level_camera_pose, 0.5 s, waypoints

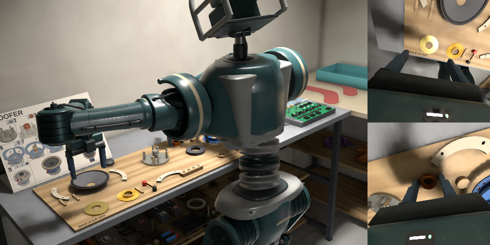R -76 753 1741, 0 100 0, 78 0 63, 52. L -343 620 1245, 0 100 0, 77 0 63, 96. Base. Camera 776, -2 36 93, 100 6 0
R481688685500600500578500563052 L414655561500600500577500563096 B500500500

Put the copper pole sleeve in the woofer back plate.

R481688685500600500578500563026
